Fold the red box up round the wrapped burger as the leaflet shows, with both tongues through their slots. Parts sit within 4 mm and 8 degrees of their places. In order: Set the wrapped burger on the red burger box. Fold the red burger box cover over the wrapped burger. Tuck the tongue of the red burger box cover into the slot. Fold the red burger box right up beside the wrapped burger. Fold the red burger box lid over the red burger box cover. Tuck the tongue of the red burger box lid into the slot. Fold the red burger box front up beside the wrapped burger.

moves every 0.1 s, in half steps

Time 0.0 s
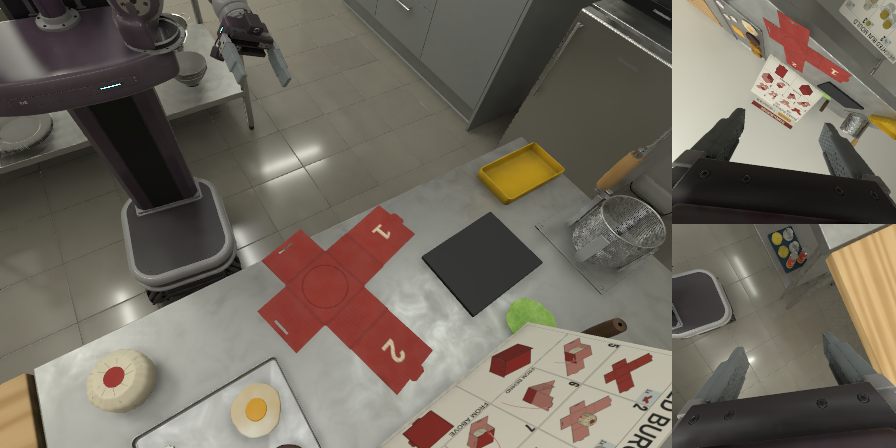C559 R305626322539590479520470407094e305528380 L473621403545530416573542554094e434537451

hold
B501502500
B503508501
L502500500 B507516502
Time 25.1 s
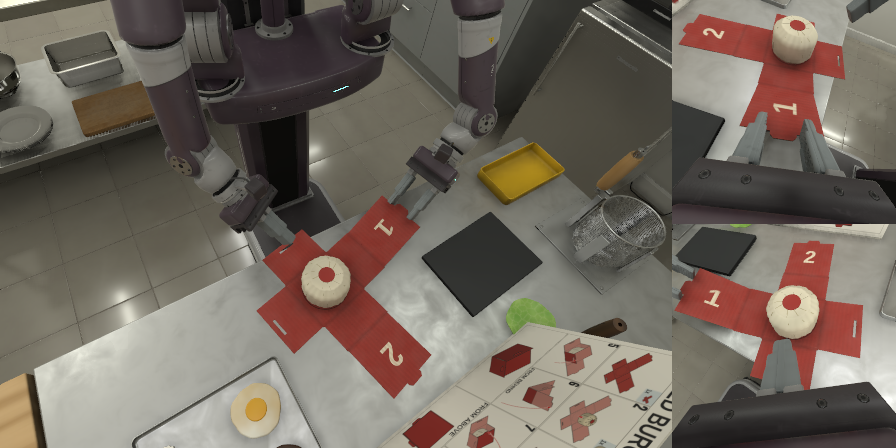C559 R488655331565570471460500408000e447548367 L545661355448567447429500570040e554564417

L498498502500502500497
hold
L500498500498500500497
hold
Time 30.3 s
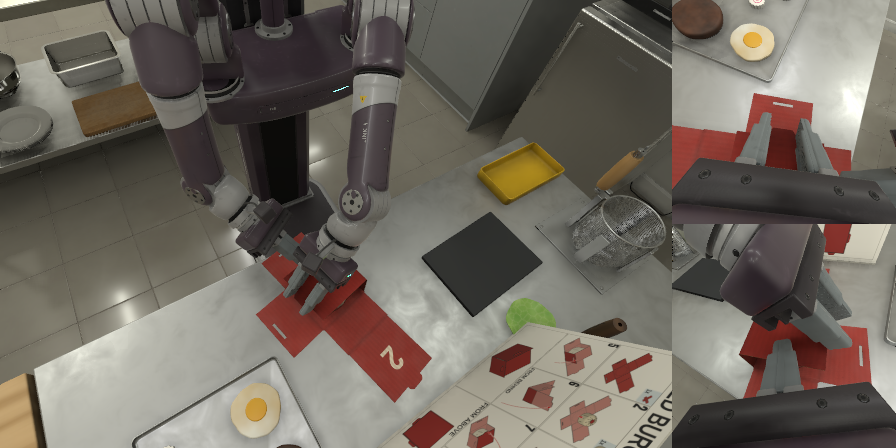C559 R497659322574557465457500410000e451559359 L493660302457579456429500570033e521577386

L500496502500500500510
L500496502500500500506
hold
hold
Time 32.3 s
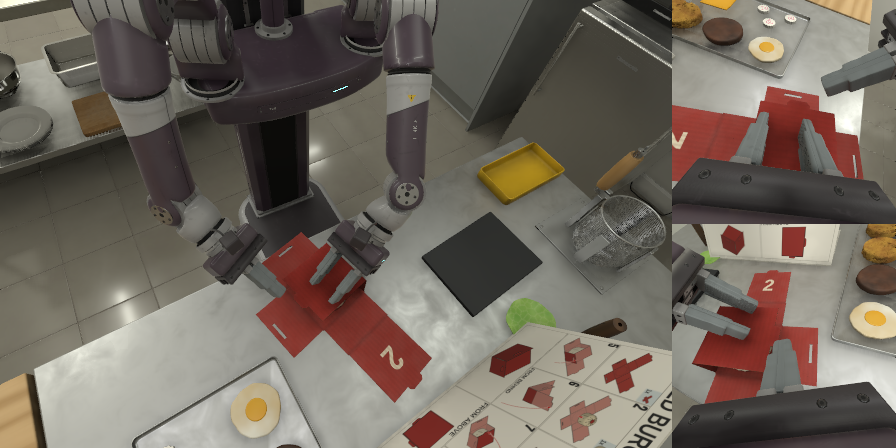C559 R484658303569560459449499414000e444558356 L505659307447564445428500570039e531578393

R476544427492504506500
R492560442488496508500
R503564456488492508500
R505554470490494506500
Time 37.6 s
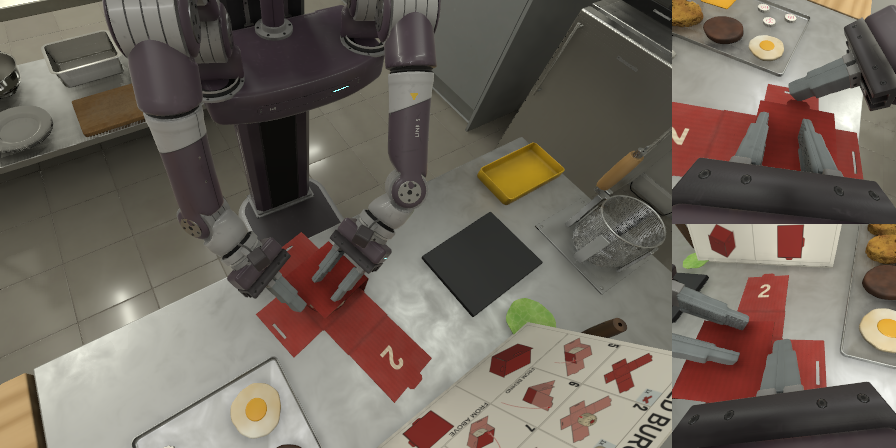C559 R495661301567561457446500416000e451563354 L506659308447564445428500570039e532578393

hold
hold
L500502502
R498498500 L502506502
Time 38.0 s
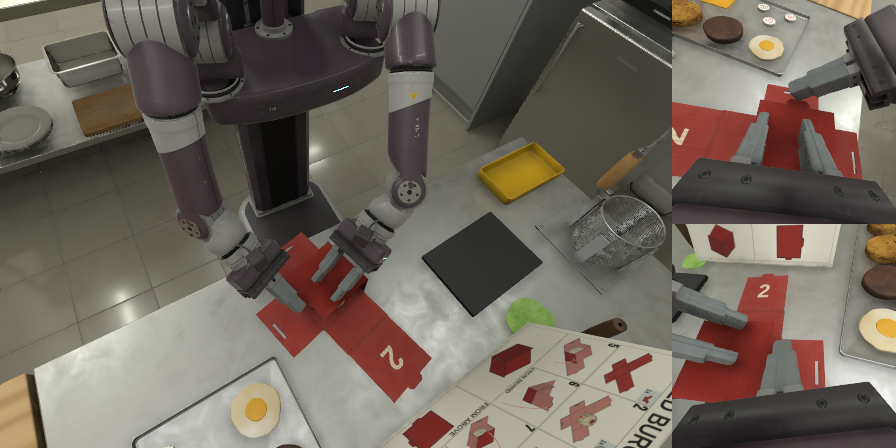C559 R494661300567561457446500416000e451563353 L506659308447564445428500570039e532577393

R492500492
R482504482
R471518473496496502500
R463530465492492504500
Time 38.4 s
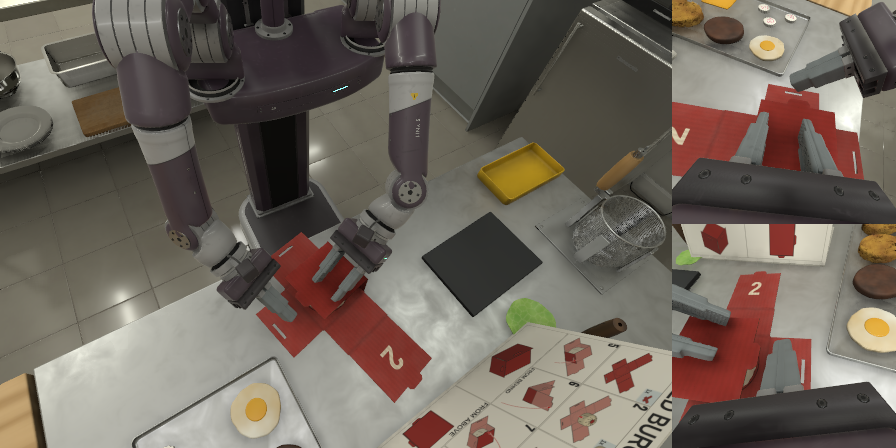C559 R490664295567561457447498415000e448565351 L506659308447564445428500570039e532578393

R461544465490492506500
R465548469488492508500
R477538479490492506500
R488524488494496504500 L500502506
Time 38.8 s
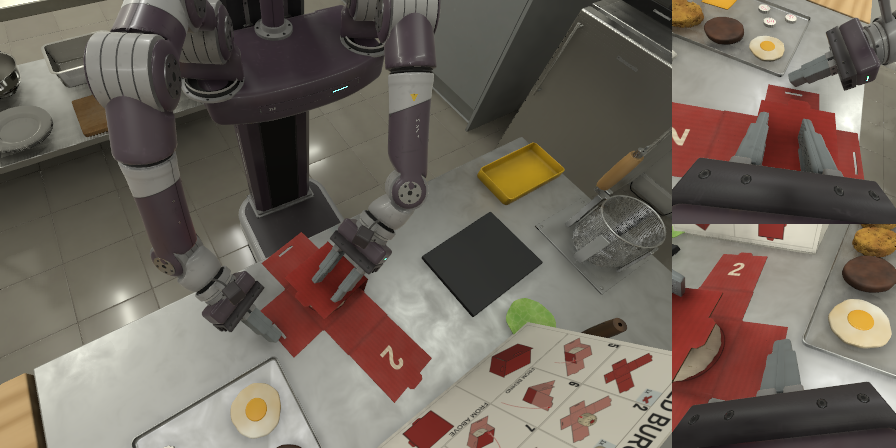C559 R483673289567561457453490412000e444575345 L506659308447564445428500570039e532578393

R494514496
R498508502
R500504502
R502502502
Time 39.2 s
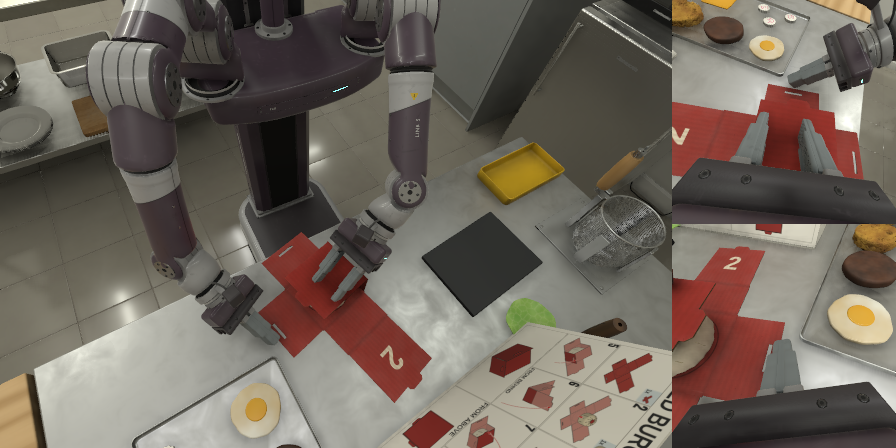C559 R483675289567561457453489412000e443578344 L506659308447564445428500570039e532578393

hold
hold
R504500506 L500504502
R506500508 L500506502
R508500508
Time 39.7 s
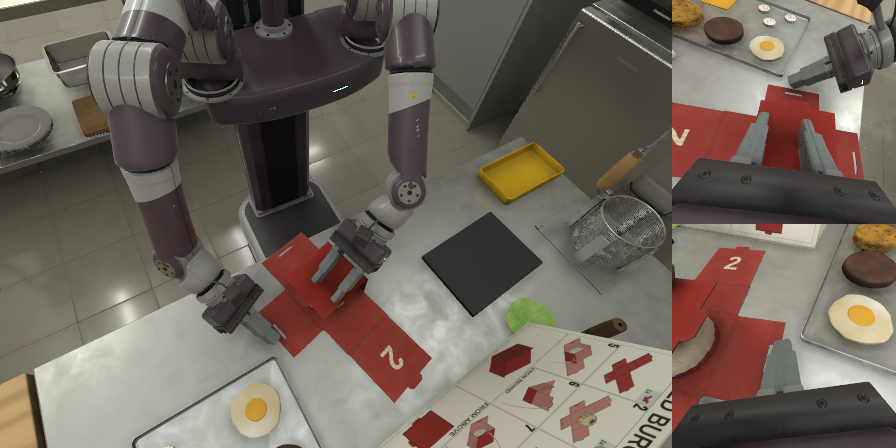C559 R483675289566561456453489413000e443578344 L506659308447564445428500570039e532578393

R508500508
hold
R506498508
R506496508
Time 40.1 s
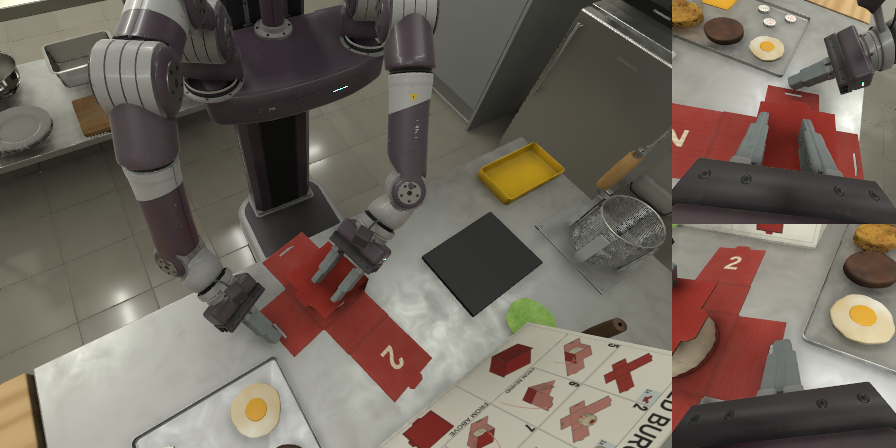C559 R484675290566561456453488413000e444577345 L506659308447564444428500570039e532578393

R506492506
R504488506 L500506506
R504486506
R506482506
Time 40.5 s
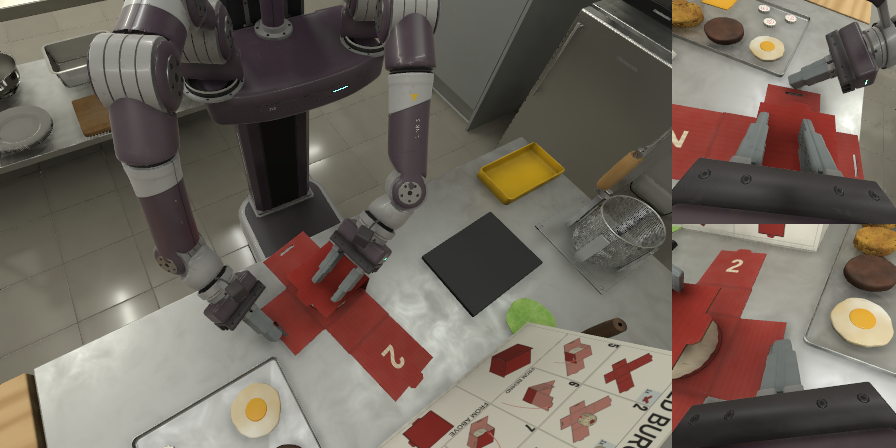C559 R484673290566561456453489413000e444576345 L506659308447564444428500570039e532578393

R506478508
R508476508502502498500
R510474510506504496500
R512470514508506494500
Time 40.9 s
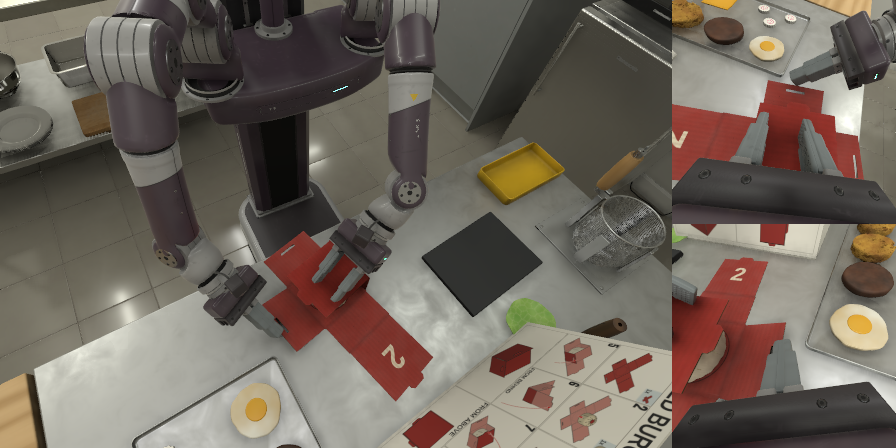C559 R485669291566561456451491413000e445571347 L506659308447564444428500570039e532578393

R514468516510508494500
R518470518510508494500
R521472519508506494500
R523476521506504496500
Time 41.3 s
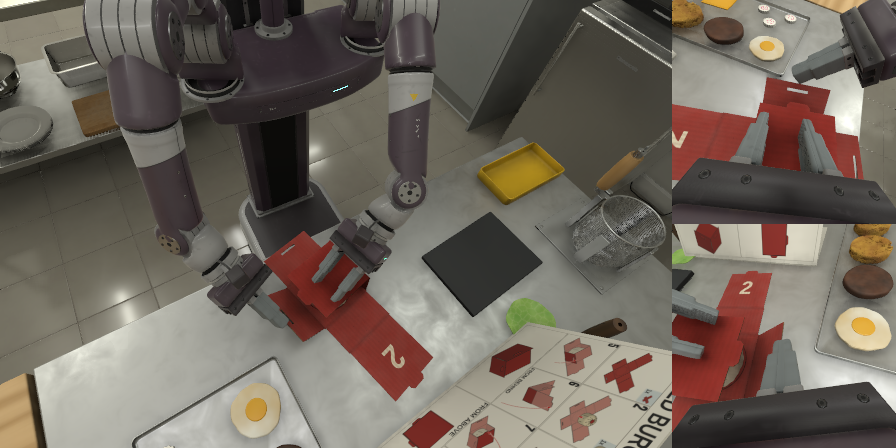C559 R488662294566561456446498416000e447565350 L506659308447564444428500570039e532578393

R525480523
R527486523
R527490525
R525494525
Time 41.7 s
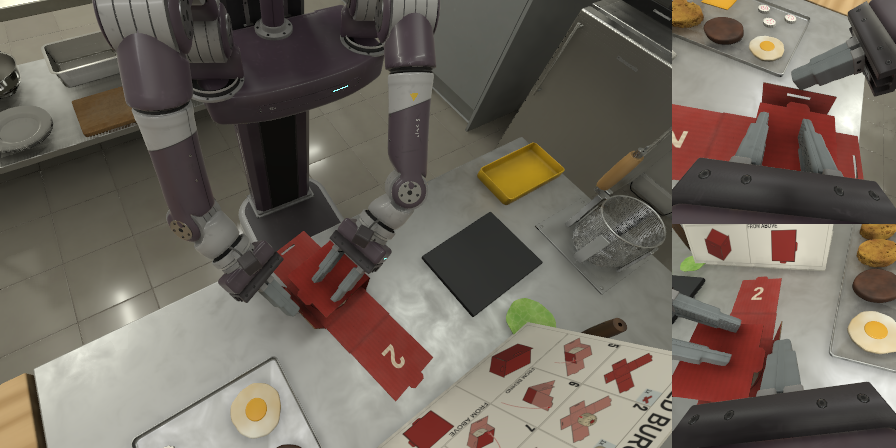C559 R493659298566561456445500416000e450561354 L506659308447564444428500570039e532578393

R523494523
R519494520
R514496516
R510496512
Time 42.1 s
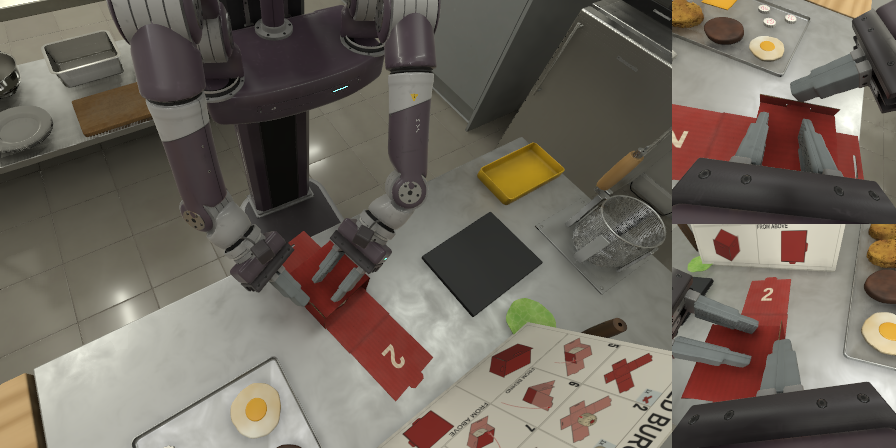C559 R497658302566561457445500416000e452560356 L506659308447564444428500570039e532578393

R508498510
hold
hold
hold
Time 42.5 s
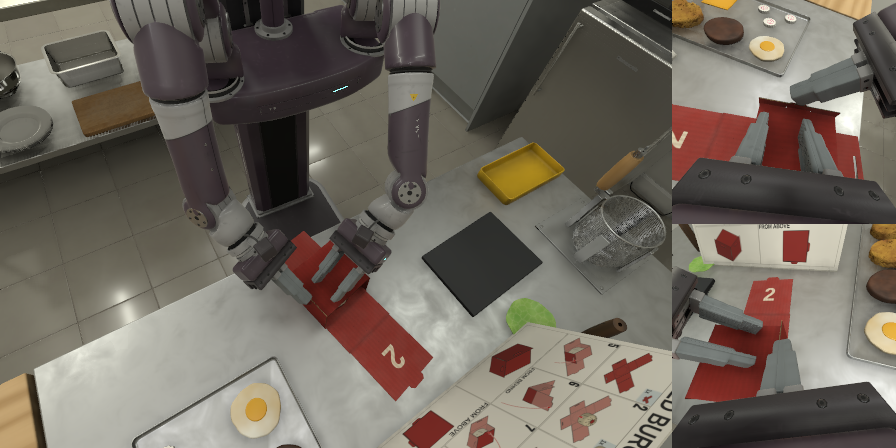C559 R497658303566561456445500416000e453560357 L506659308447564444428500570039e532578393

R502494502 L502502508500502500478
R500490498 L504496510
R500484490500502498500 L508486516500498502500
R506478484500504500500 L513478524498496502500
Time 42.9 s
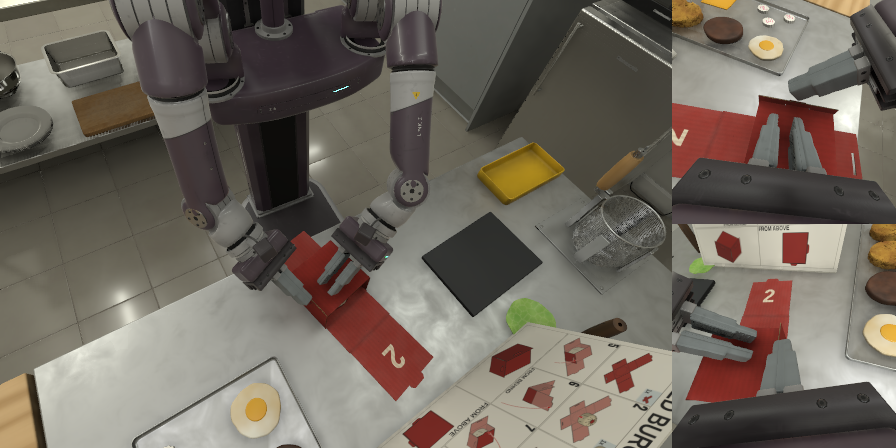C559 R497657302566561456445500417000e453559357 L507659310446563444428500570017e532577395

R523472477500506500500 L521474539498492502500
R543472469500510502500 L531476553496488502500
R567476462500514502500e522496501 L538482567496482502500e508472564
R587482460500516502500e560506498 L542488573496478504500
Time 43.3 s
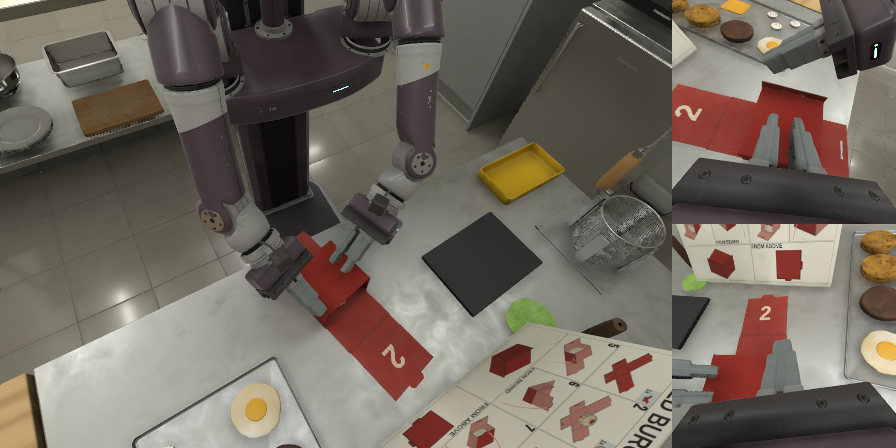C559 R506652295563561452440500420000e458557358 L513654320451561438422501563017e534570405

R599494459500516502500 L540492571498478504500
R601506459500514502500 L536492561498482502500
R595524461498512500500 L525498545498488500500
R589534466498510500500 L515498530500492500500
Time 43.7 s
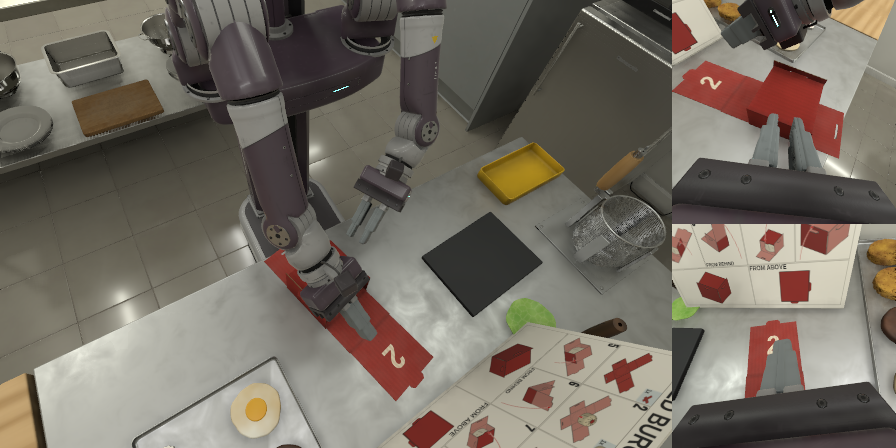C559 R527653286557562447432500427000e472564356 L520652333458559430414501552017e535566417

R579542470498508500500
R567546472498506500500 L500498506500498500500
R551544477
R538538483
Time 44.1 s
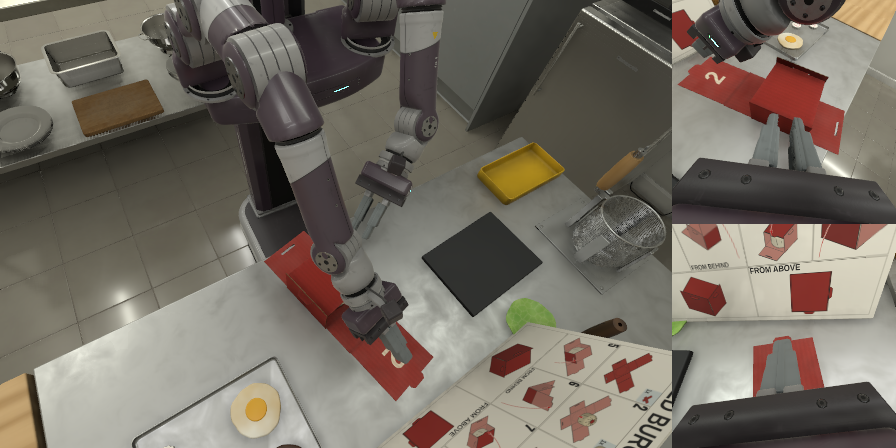C559 R542663280555562444429500430000e482578353 L521653334460559430413500550017e534565419

R524528491
R514516494
R506506498 L500498502
hold
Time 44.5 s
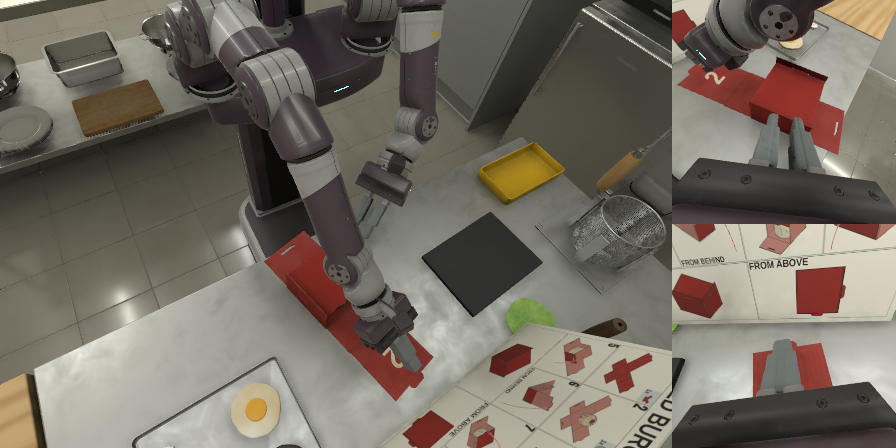C559 R546667278555562444429500430000e484584352 L521652334460559430413500550017e534565418

hold
hold
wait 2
L498498500
hold
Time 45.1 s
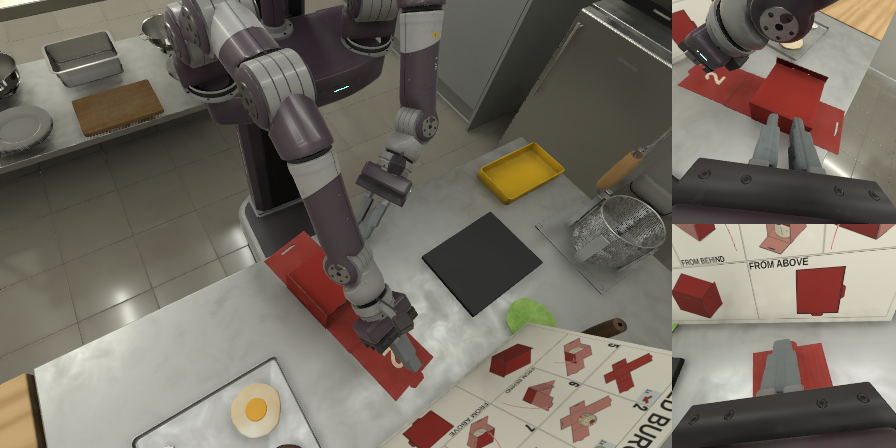C559 R546667278555562444429500430000e484584352 L521652334460559430413500550017e534565418

hold
hold
R504504496500500500540
R512512490500500500540
R520522483500500500528
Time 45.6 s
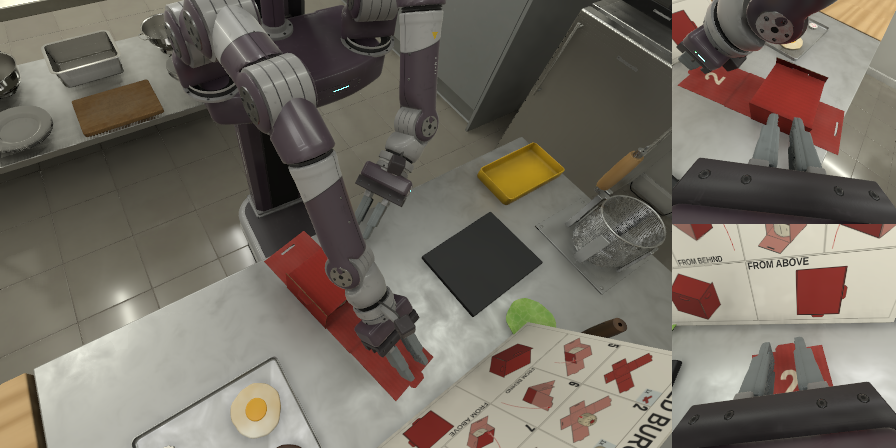C559 R547669277555562444429500430040e485586351 L521652334460559430413500550017e534565418

R524526481
R520524483
R514516490498502498500
R506510496
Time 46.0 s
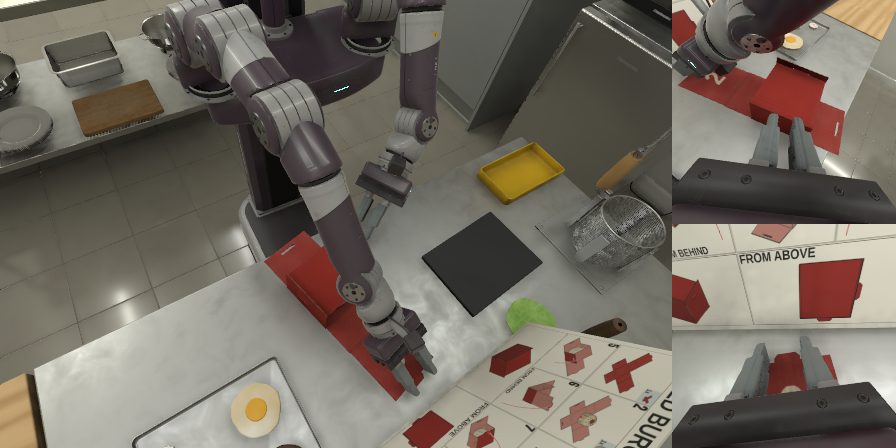C559 R551674273555562444428500430041e488594349 L521652334460559430413500550017e534565418

R502504500
R500504502500500500500 L498498502
R498506502
R498504502
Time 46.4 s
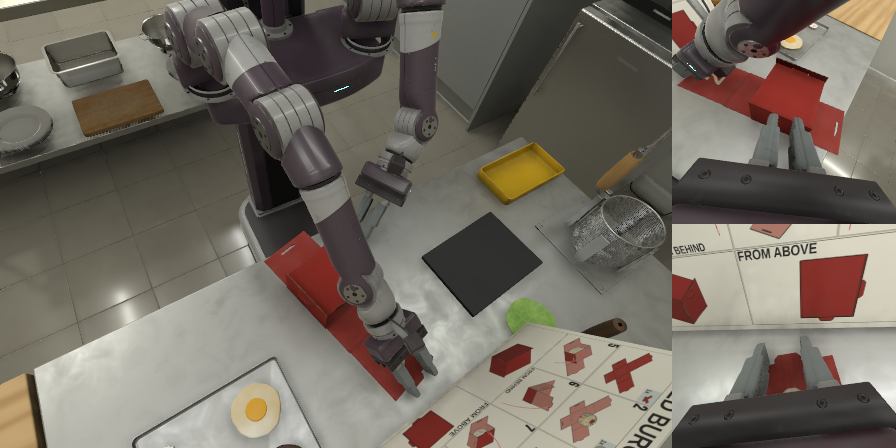C559 R552675273555562444428500430041e488596349 L521652334460559430413500550017e534565418

hold
hold
R498504502500500502497
hold
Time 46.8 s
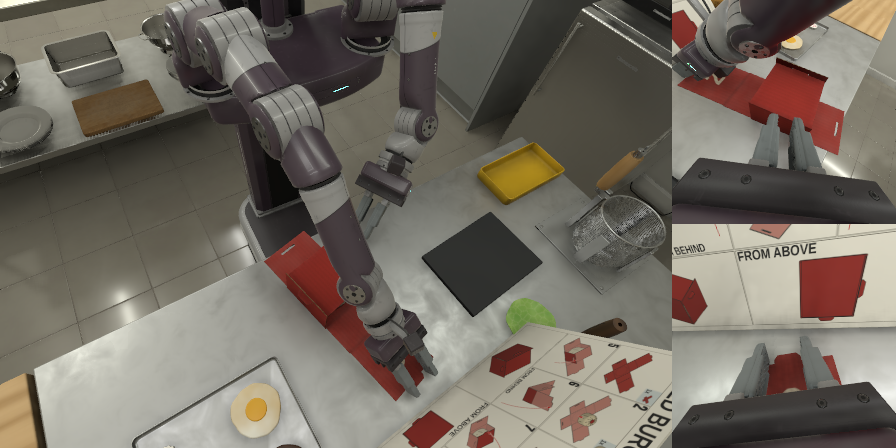C559 R552675273555561444428500430039e488596349 L521652334460559430413500550017e534565418

hold
R498504500500500502497
hold
R498504500500500500497
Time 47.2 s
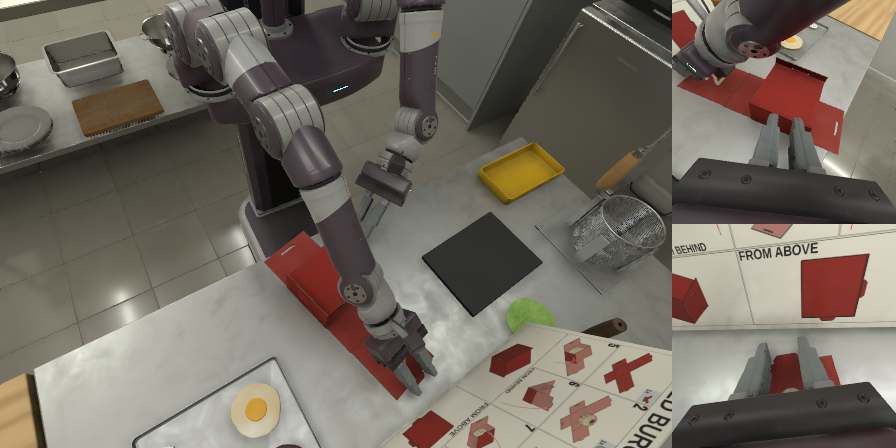C559 R552675273555562444429500430035e488596349 L521652334460559430413500550017e534565418

hold
hold
hold
R496500500
R496494500
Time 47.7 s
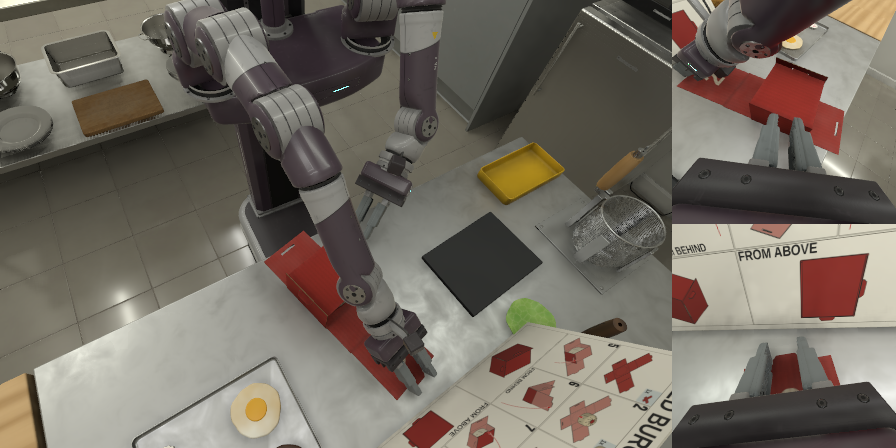C559 R552675273556562444429501430034e488596349 L521652334460559430413500550017e534565418

hold
hold
hold
hold
R500496502500500502505
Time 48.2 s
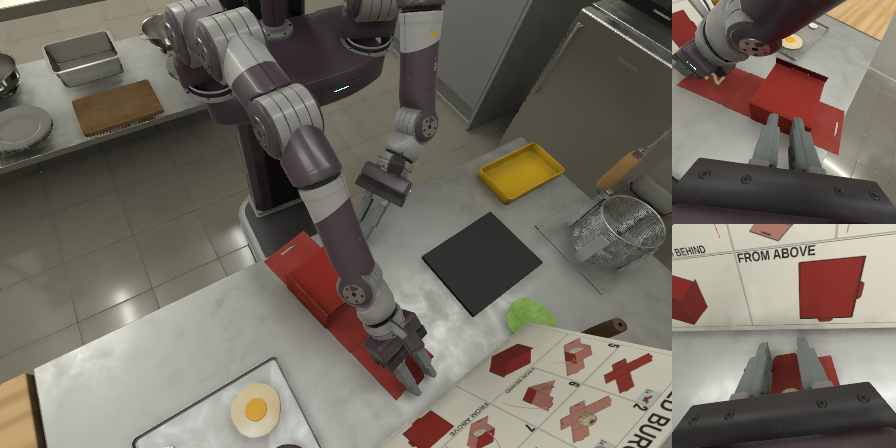C559 R552675273555562444428500430033e488595349 L521652334460559430413500550017e534565418

hold
R498498502
hold
R498498502
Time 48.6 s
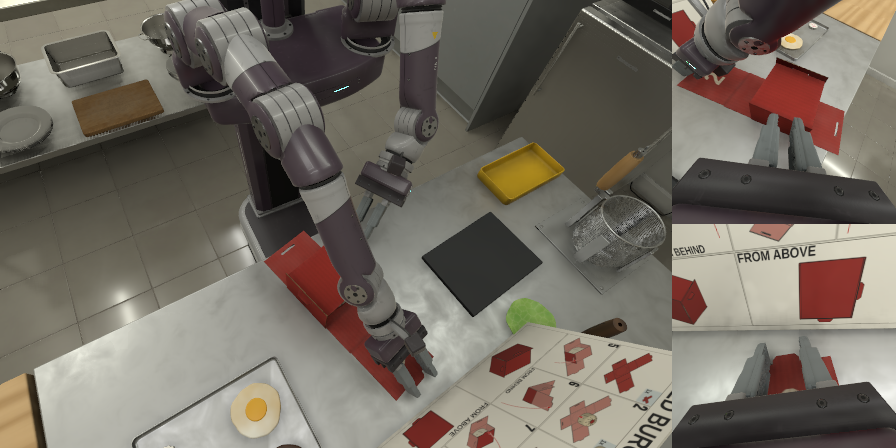C559 R552675272555562444429500430038e488595349 L521652334460559430413500550017e534565418

R500502502
R500504502
R500502502
hold
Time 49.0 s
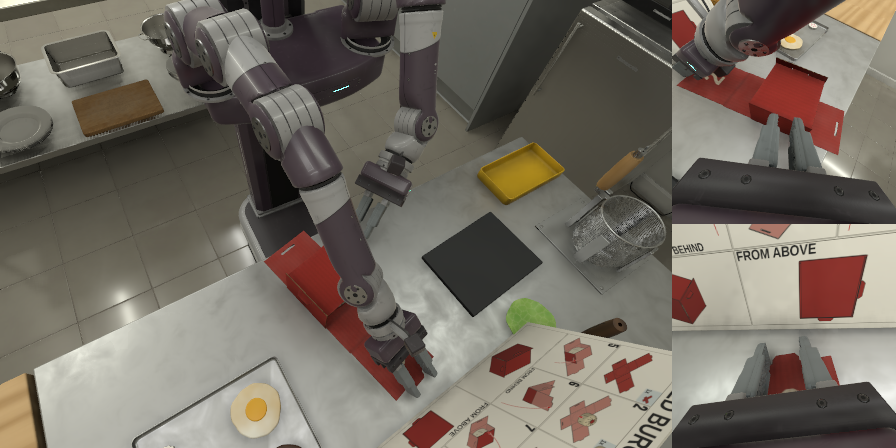C559 R552675272555562444429500430038e488595349 L521652334460559430413500550017e534565418

hold
R500502502500500500497
hold
hold
R498502502500500500497
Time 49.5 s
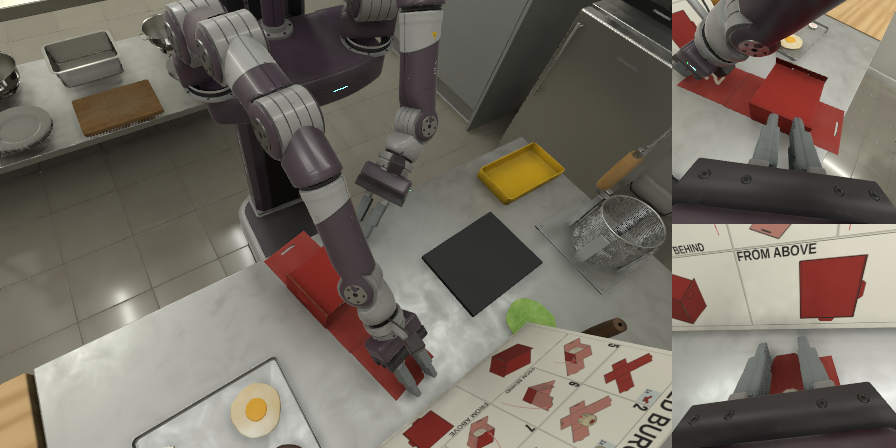C559 R552675273555562444429500430035e488596349 L521652334460559430413500550017e534565418

hold
R498502502500500500497
hold
hold
R498500500
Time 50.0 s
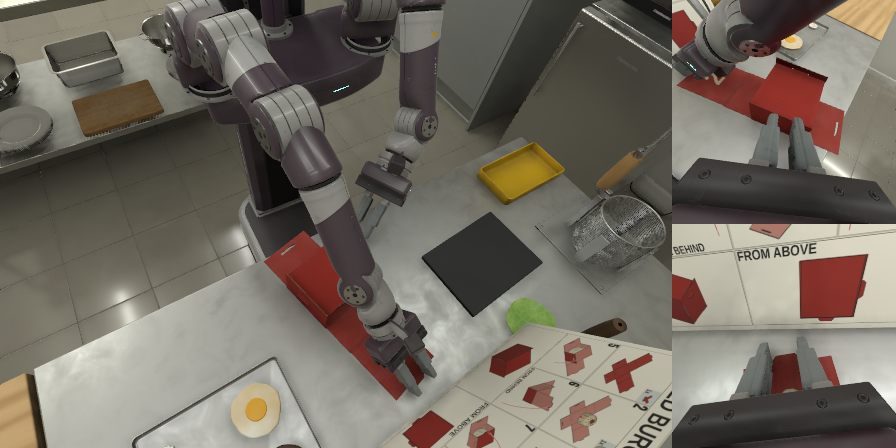C559 R552675273555562444429500430033e488596349 L521652334460559430413500550017e534565418

R498488502
R498472502
R496450506
R492432510
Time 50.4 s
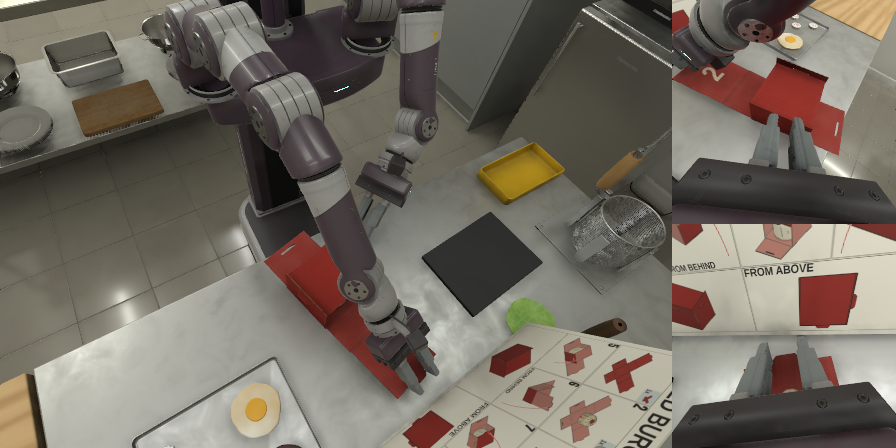C559 R551668273555562444429500430033e487590349 L521652334460559430413500550017e534565418

R484414518500500500496
R475404527500500500508
R467404537
R459410545
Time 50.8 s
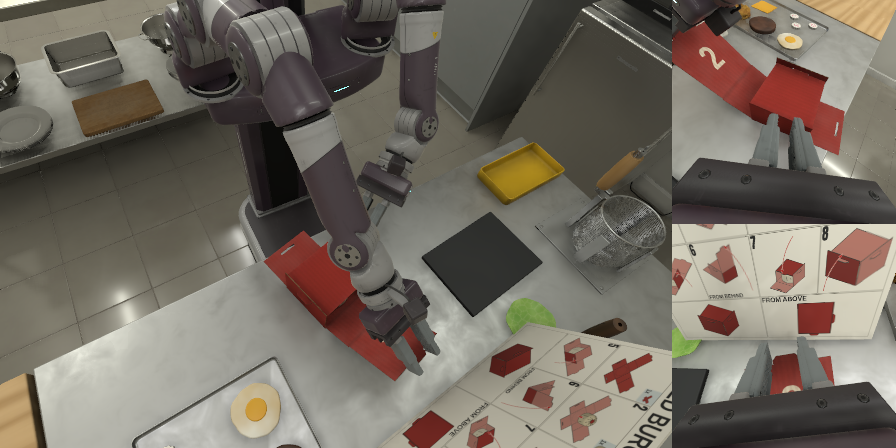C559 R546649278555562444428500430034e483572354 L521652334460559430413500550017e534565418

R451420551
R444428559
R438442566
R434454572502500502500
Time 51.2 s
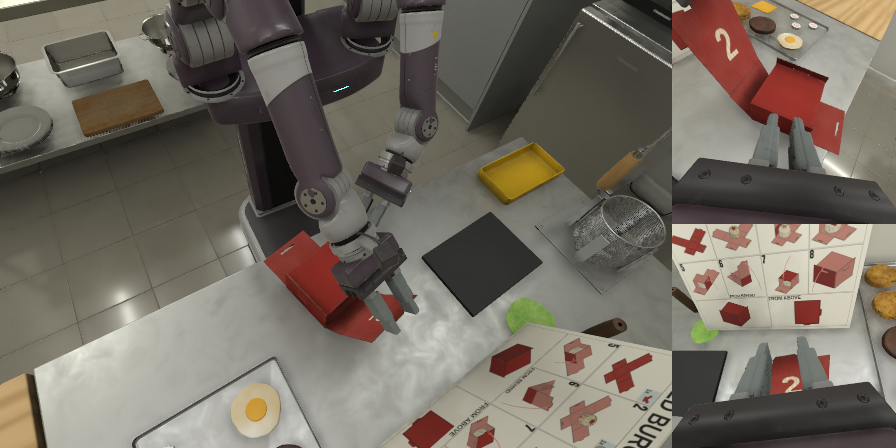C559 R533635291555561443428500430034e474554365 L521652334460559430413500550017e534565418

R428470576e457440551
R426484578e457450549
R424500578e459464545
R424514578e461474541
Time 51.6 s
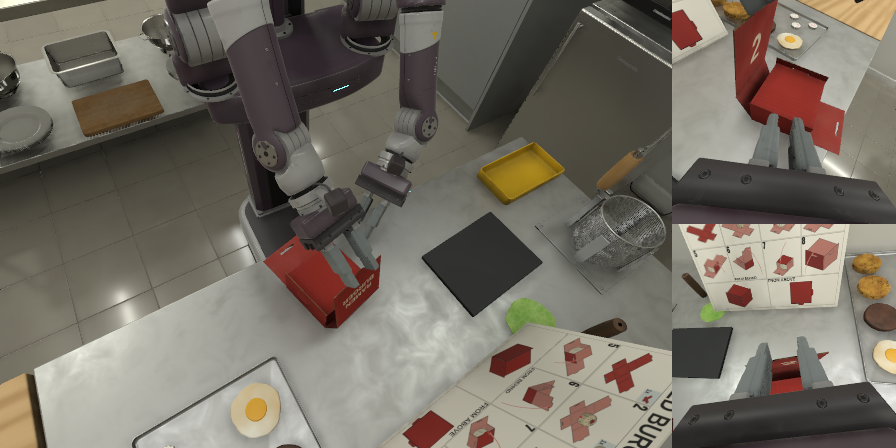C559 R518632306555562444428500430034e464543376 L521652334460559430413500550017e535565418

R428526576
R434540572
R440558566
R446572559502498502500
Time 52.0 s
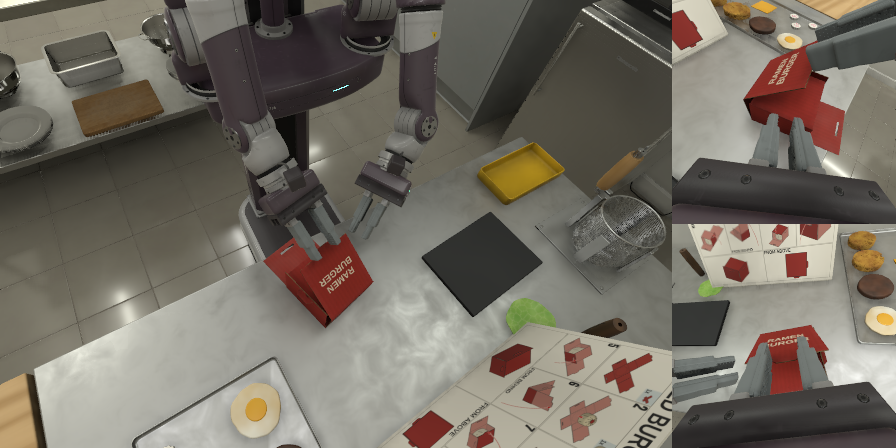C559 R504642320555562444428500430034e459543380 L521652334460559430413500550017e535565418

R459572543
R475564529
R486550516
R492536508e504530488 Le500500498
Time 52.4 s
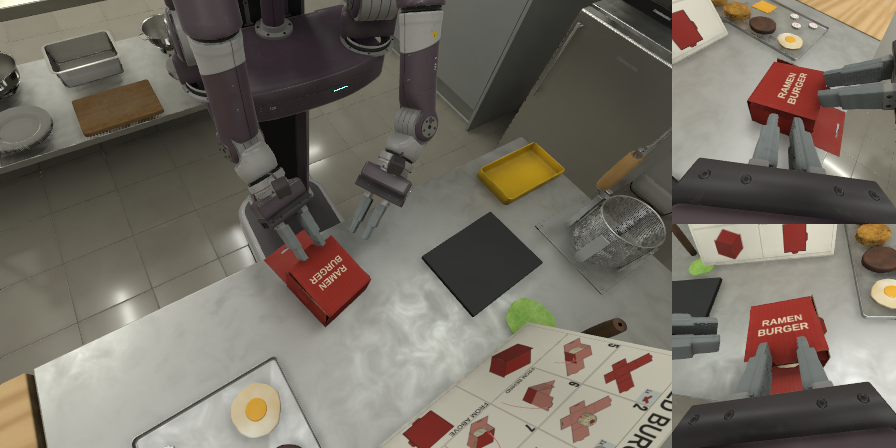C559 R499655325555563445429500430034e459551375 L521652334460559430413500550017e534565418

R496518504e502518498
Re502506502
hold
R500498502
Re506498490 L498500500
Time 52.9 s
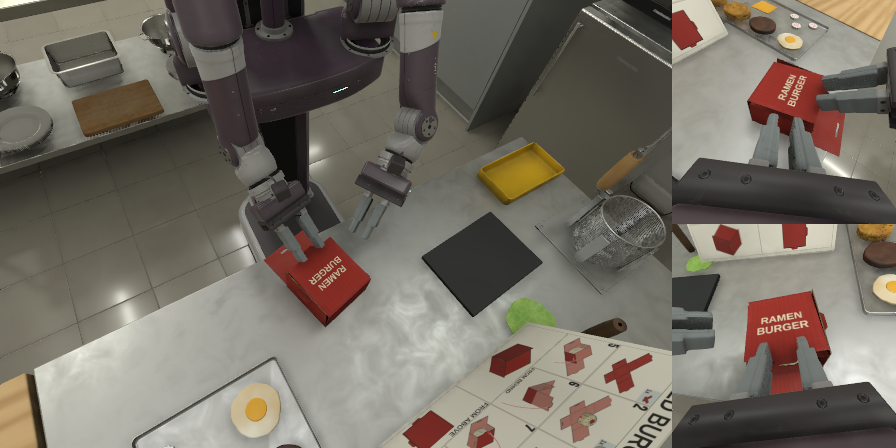C559 R499656326555563445429500430033e459553374 L521652334460559430413500550017e534565418

R496504506 L492500492
R494508508 L486500482
R494512506 L473502469498500502500
R498512504 L463502455
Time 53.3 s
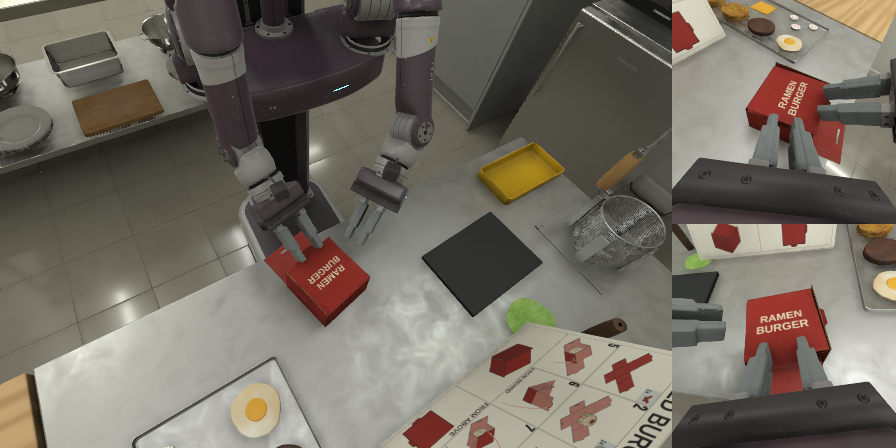C559 R498658326554563445429500430033e460554372 L518653330459558429413500550017e533566415

R500510502 L459508449
R500506502 L461510453498500500500
L467512465
L475514477
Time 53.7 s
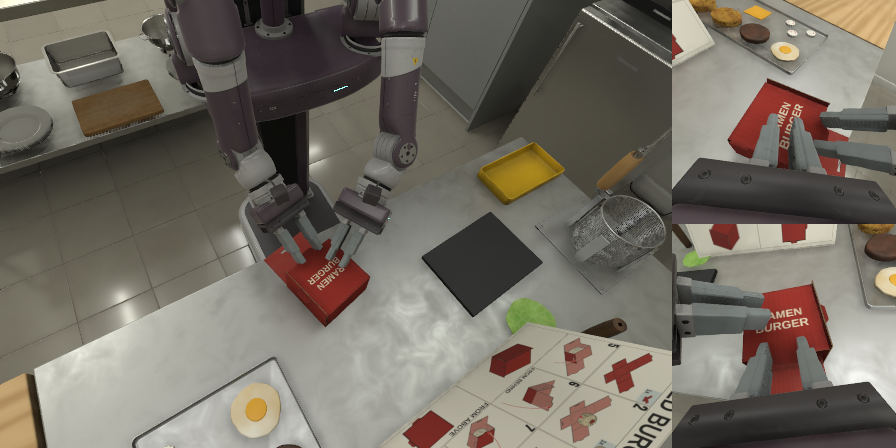C559 R498660326555563445429500430033e460555371 L509656320459558429413500550017e529572408

L486514488
L494512496
L500510500
L500506502
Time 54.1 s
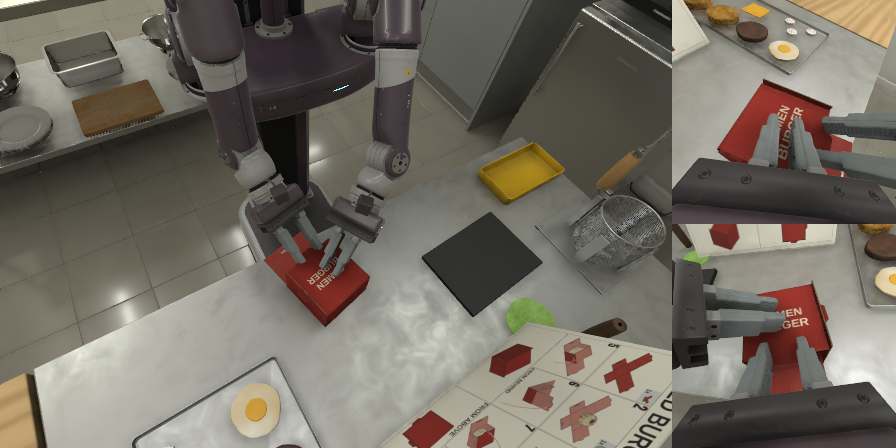C559 R498660326554563445429500430033e460555371 L507658318459557429413500550017e529575406

L500504502
R500498502
hold
hold
R500498502500500500510
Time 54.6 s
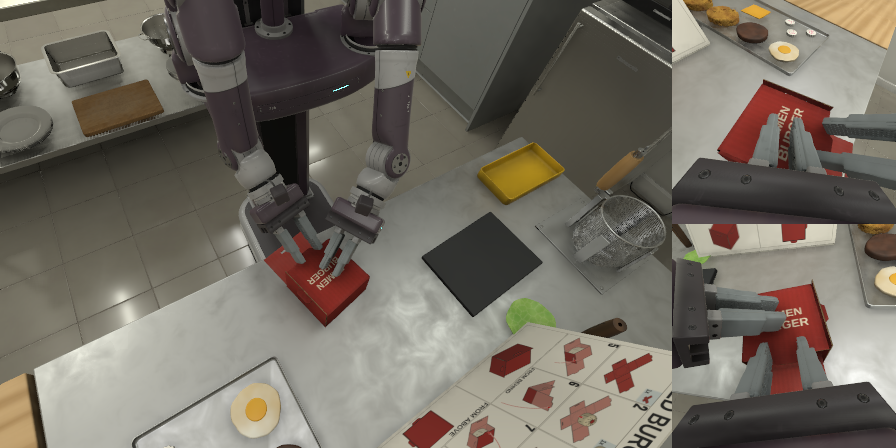C559 R498660326554563445429500430033e460556371 L507659317459557429413500550017e528575406

R500498502500500500508
hold
hold
R498498504
R496498506502500502500 L500504504
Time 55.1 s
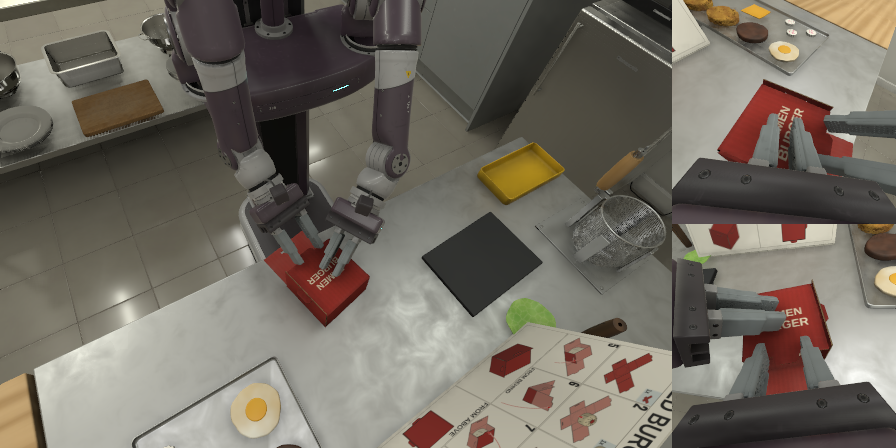C559 R498660327554563445429500430041e460555371 L507659317459557429413500550017e529575406

R492498512504496504500e492494510
R488498516504490504500e484494510
R485502522506480504500e476494499
R481508527508470506500e470496487
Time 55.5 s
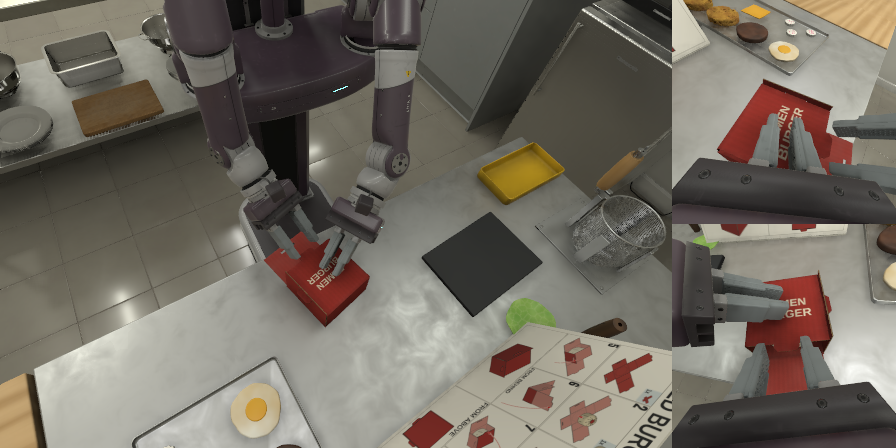C559 R495660330558567453437500423041e457554372 L507659317459557429413500550017e528575406

R481512529508458506500
R483516530506448504500
R483520530506442502500
R481520531508440502500
